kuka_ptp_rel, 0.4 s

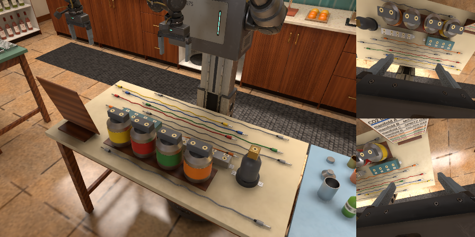R joints -6 121 -2 121 -66 22 127, 348 -530 447, 0 0 -100, 0 -100 0, 110. L joints 128 -3 -93 123 -63 28 -138, 319 -22 485, 0 0 -100, 0 -100 0, 110. Torso joints 925. Base. Camera 1120 499 935, -66 -41 -63, -53 85 0

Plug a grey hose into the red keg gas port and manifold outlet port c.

R: PTP_REL {A1 -0.44, A2 0.05, A3 0.11, A4 -0.39, A5 0.07, A6 0.06, A7 -0.24}
L: PTP_REL {A1 -0.11, A2 -0.06, A3 -0.25, A4 -0.58, A5 -0.05, A6 0.12, A7 -0.59}
SET_base({forward 4.6, left 0.1, turn_left 2.46})
